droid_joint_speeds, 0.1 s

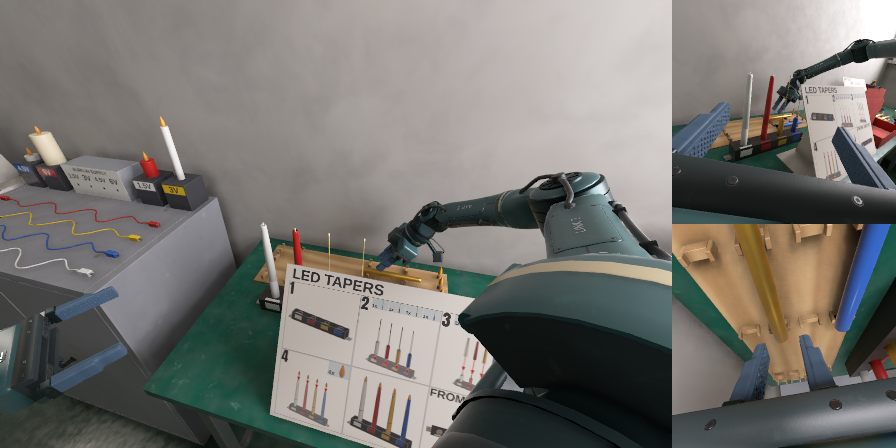R joints 78 74 -116 63 -32 41 97, 477 -535 73, 45 34 -83, -62 79 -1, 34. L joints 80 37 -111 74 23 61 -129, 512 41 260, -5 -100 7, -100 5 -5, 110. Torso joints 417. Base. Head -39 34. Camera 98 -56 614, 64 -52 -56, -63 -78 0

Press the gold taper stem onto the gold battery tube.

[-0.04, -0.01, 0.02, -0.08, 0.10, 0.02, 0.02, 0.69, 0.00, 0.00, 0.00, 0.00, 0.00, 0.00, 0.00, 0.00, 0.000, 0.000, 0.000, 0.00, 0.00, 0.00]
